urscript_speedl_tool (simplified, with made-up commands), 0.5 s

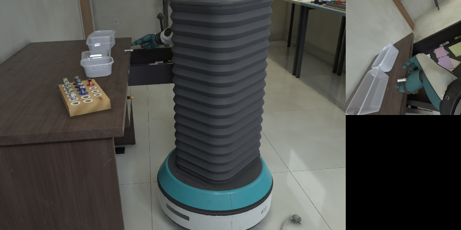R -208 369 1661, -96 27 -8, -4 13 99, 33, tips 15 14 124, 15 80 126, 6 44 74, -10 40 66, -22 39 60. Base. Camera 1141, -1 42 91, 100 3 0

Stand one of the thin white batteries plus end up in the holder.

speedl(in_tool([-0.009, -0.003, 0.000, 0.02, -0.10, -0.16]), a=5)
rq_move(166)
set_thumb([0.000, 0.000, 0.000])
set_index([0.000, 0.000, 0.000])
set_middle([0.000, 0.000, 0.000])
set_ring([0.000, 0.000, 0.000])
set_little([0.000, 0.000, 0.000])
set_base([0.000, 0.000, 0.000])
